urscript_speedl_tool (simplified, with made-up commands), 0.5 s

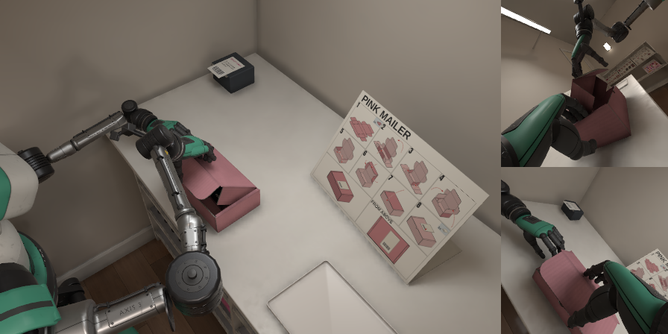R -177 856 761, 1 100 0, 52 0 85, 83, tips 15 1 126, 21 98 126, 4 99 126, -12 96 121, -28 97 106. L -228 958 901, 60 68 -43, -54 74 40, 46, tips 15 -17 125, 20 -77 126, 4 -77 125, -12 -78 122, -27 -80 109. Base. Camera 1820, -2 75 66, 100 2 0

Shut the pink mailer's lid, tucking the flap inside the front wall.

right: speedl(in_tool([0.000, 0.018, 0.011, -0.16, 0.00, 0.00]), a=5)
right: rq_move(36)
right: set_thumb([0.000, 0.000, 0.000])
right: set_index([0.000, 0.000, 0.000])
right: set_middle([0.000, 0.000, 0.000])
right: set_ring([0.000, 0.000, 0.000])
right: set_little([0.000, 0.000, 0.000])
left: speedl(in_tool([0.000, 0.000, 0.000, 0.00, 0.00, 0.00]), a=5)
left: rq_move(173)
left: set_thumb([0.000, 0.000, 0.000])
left: set_index([0.000, 0.000, 0.000])
left: set_middle([0.000, 0.000, 0.000])
left: set_ring([0.000, 0.000, 0.000])
left: set_little([0.000, 0.000, 0.000])
set_base([0.000, 0.000, 0.000])
